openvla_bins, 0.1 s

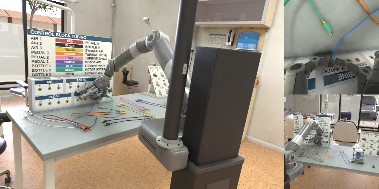R -336 32 1408, -53 80 28, -62 -14 -77, 17, tips 0 -21 158, 30 125 156, 0 19 160, -30 128 154. Base. Camera 1283, 10 -97 -24

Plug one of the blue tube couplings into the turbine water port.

129 126 127 128 128 128 28 128 128 128 128 128 128 128 128 128 128 127 128 128 128 128
